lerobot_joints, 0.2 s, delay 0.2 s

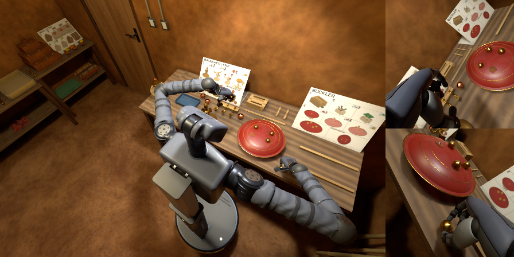R joints 58 83 -91 118 61 -27 14, 424 -318 40, 0 0 -100, 84 54 0, 14, tips 15 27 124, 16 67 125, 7 45 63, -10 41 57, -22 41 52. L joints 90 50 -71 121 74 -79 45, 490 130 312, 0 0 -100, -89 45 0, 29, tips 16 -17 107, 17 -77 108, 6 -44 74, -10 -40 66, -21 -39 60. Torso joints 671. Base. Camera -213 -275 1165, 41 44 -80, 60 -79 -12
{"right_j1.pos": 58.4, "right_j2.pos": 82.8, "right_j3.pos": -91.1, "right_j4.pos": 118.0, "right_j5.pos": 60.7, "right_j6.pos": -27.4, "right_j7.pos": 13.8, "right_grip.pos": 15, "right_thumb_x.pos": 15.4, "right_thumb_y.pos": 26.7, "right_thumb_z.pos": 123.9, "right_index_x.pos": 15.7, "right_index_y.pos": 66.9, "right_index_z.pos": 125.1, "right_middle_x.pos": 6.7, "right_middle_y.pos": 44.7, "right_middle_z.pos": 63.1, "right_ring_x.pos": -10.2, "right_ring_y.pos": 41.4, "right_ring_z.pos": 56.7, "right_little_x.pos": -21.7, "right_little_y.pos": 41.2, "right_little_z.pos": 51.6, "left_j1.pos": 90.2, "left_j2.pos": 50.5, "left_j3.pos": -71.2, "left_j4.pos": 121.4, "left_j5.pos": 74.2, "left_j6.pos": -79.4, "left_j7.pos": 44.6, "left_grip.pos": 30, "left_thumb_x.pos": 15.9, "left_thumb_y.pos": -16.7, "left_thumb_z.pos": 106.6, "left_index_x.pos": 16.6, "left_index_y.pos": -77.4, "left_index_z.pos": 108.1, "left_middle_x.pos": 6.3, "left_middle_y.pos": -43.5, "left_middle_z.pos": 74.3, "left_ring_x.pos": -9.6, "left_ring_y.pos": -40.1, "left_ring_z.pos": 66.1, "left_little_x.pos": -21.4, "left_little_y.pos": -38.7, "left_little_z.pos": 59.7, "t1.pos": 670.9, "forward.pos": 0.0, "left.pos": 0.0, "turn_left.pos": 0.0}

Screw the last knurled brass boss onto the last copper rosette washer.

{"right_j1.pos": 68.9, "right_j2.pos": 81.3, "right_j3.pos": -90.2, "right_j4.pos": 124.1, "right_j5.pos": 63.9, "right_j6.pos": -38.7, "right_j7.pos": 18.4, "right_grip.pos": 0, "right_thumb_x.pos": 15.9, "right_thumb_y.pos": 36.5, "right_thumb_z.pos": 121.2, "right_index_x.pos": 16.9, "right_index_y.pos": 56.9, "right_index_z.pos": 122.4, "right_middle_x.pos": 6.7, "right_middle_y.pos": 44.9, "right_middle_z.pos": 62.7, "right_ring_x.pos": -10.2, "right_ring_y.pos": 43.4, "right_ring_z.pos": 55.7, "right_little_x.pos": -21.6, "right_little_y.pos": 42.2, "right_little_z.pos": 50.7, "left_j1.pos": 90.3, "left_j2.pos": 50.5, "left_j3.pos": -71.2, "left_j4.pos": 121.3, "left_j5.pos": 74.4, "left_j6.pos": -79.5, "left_j7.pos": 44.5, "left_grip.pos": 30, "left_thumb_x.pos": 15.9, "left_thumb_y.pos": -15.8, "left_thumb_z.pos": 107.0, "left_index_x.pos": 16.6, "left_index_y.pos": -77.4, "left_index_z.pos": 108.0, "left_middle_x.pos": 6.3, "left_middle_y.pos": -43.5, "left_middle_z.pos": 74.4, "left_ring_x.pos": -9.6, "left_ring_y.pos": -40.2, "left_ring_z.pos": 66.2, "left_little_x.pos": -21.3, "left_little_y.pos": -38.7, "left_little_z.pos": 59.8, "t1.pos": 669.4, "forward.pos": -0.1, "left.pos": 0.0, "turn_left.pos": 0.0}
